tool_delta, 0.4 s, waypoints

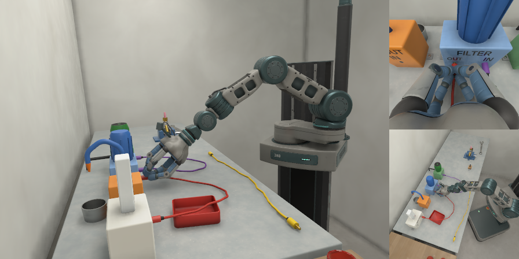R -173 338 905, -76 61 -24, 20 57 80, 6, tips 0 -9 158, 11 0 159, 0 16 157, -15 0 157. Base. Camera 391, -1 21 98, 100 6 0

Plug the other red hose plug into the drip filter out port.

R513489518502502500494t500508496i489500494m500493497r509500496 B500500500
